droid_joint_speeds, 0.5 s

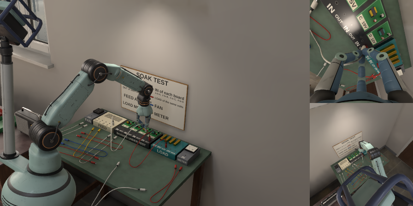R joints 14 34 83 5 51 46, 554 -136 135, 7 2 -100, 45 -89 1, 0, tips 0 -5 145, 9 5 147, -6 5 146. Torso joints 262. Base. Camera -796 -1133 1131, 74 51 -45, 58 -81 3

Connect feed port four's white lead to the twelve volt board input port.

[-0.03, 0.13, -0.10, -0.07, 0.06, -0.02, 1.00, 0.000, 0.000, 0.000, 0.000, 0.000, 0.000, 0.000, 0.000, 0.000, 0.000, 0.000, 0.000, 0.000]
